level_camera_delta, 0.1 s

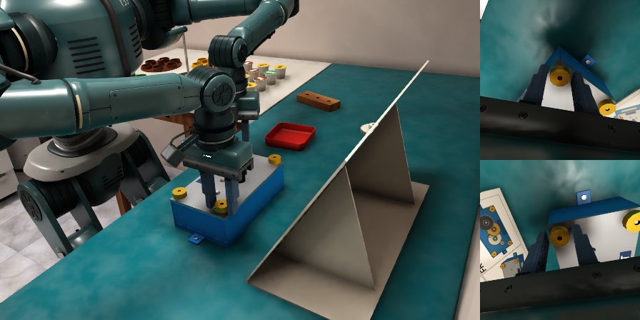R -59 403 574, -1 100 1, -85 -1 52, 34. L -37 403 788, 0 100 0, 99 0 -13, 34. Base. Camera 487, -3 49 87, 100 7 0

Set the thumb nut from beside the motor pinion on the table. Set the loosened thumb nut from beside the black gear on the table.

R500500500500506500484 L500500500500506500484 B500500500
